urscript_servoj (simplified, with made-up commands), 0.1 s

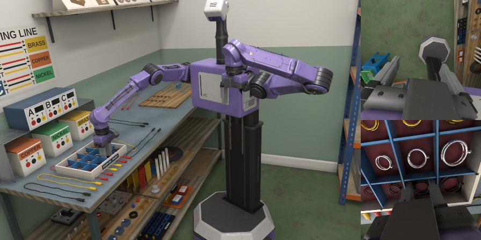R joints 108 -11 -21 51 46 -72 74, 656 -244 26, 0 0 -100, -90 -44 0, 36. L joints 152 77 66 130 -1 -141 111, 317 280 301, 0 0 -100, 0 -100 0, 94. Torso joints 714. Base. Camera 1254 1003 714, -61 -70 -37, -73 68 -8
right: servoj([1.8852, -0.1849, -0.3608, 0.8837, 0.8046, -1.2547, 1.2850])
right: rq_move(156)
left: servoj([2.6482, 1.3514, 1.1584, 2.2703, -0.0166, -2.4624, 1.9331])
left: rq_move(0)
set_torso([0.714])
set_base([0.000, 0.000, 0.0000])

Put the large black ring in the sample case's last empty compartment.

right: servoj([1.8812, -0.1841, -0.3609, 0.8795, 0.8042, -1.2549, 1.2861])
right: rq_move(116)
left: servoj([2.6468, 1.3497, 1.1585, 2.2689, -0.0178, -2.4611, 1.9317])
